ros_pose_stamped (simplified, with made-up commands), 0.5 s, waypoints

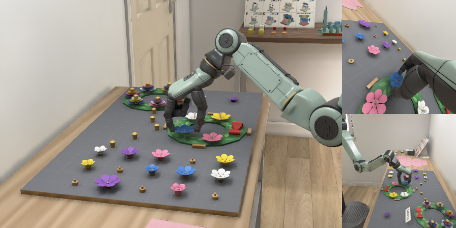R 663 -268 51, 2 1 -100, 99 17 2, 30, tips 20 22 149, 20 89 150, 8 53 88, -14 49 78. Camera 461 947 550, 18 -92 -35, -98 -18 -3
pose: {position: {x: 0.6634, y: -0.2680, z: 0.0508}, orientation: {x: 0.644, y: 0.765, z: 0.010, w: 0.007}}
gripper: {position: 0.0296}
thumb: {thumb_x: 0.0197, thumb_y: 0.0221, thumb_z: 0.1487}
index: {index_x: 0.0197, index_y: 0.0889, index_z: 0.1500}
middle: {middle_x: 0.0081, middle_y: 0.0526, middle_z: 0.0875}
ring: {ring_x: -0.0135, ring_y: 0.0485, ring_z: 0.0778}

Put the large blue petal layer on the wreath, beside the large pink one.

pose: {position: {x: 0.6636, y: -0.2683, z: 0.0376}, orientation: {x: 0.644, y: 0.765, z: 0.010, w: 0.008}}
gripper: {position: 0.0282}
thumb: {thumb_x: 0.0197, thumb_y: 0.0230, thumb_z: 0.1486}
index: {index_x: 0.0198, index_y: 0.0879, index_z: 0.1499}
middle: {middle_x: 0.0081, middle_y: 0.0525, middle_z: 0.0881}
ring: {ring_x: -0.0135, ring_y: 0.0485, ring_z: 0.0784}
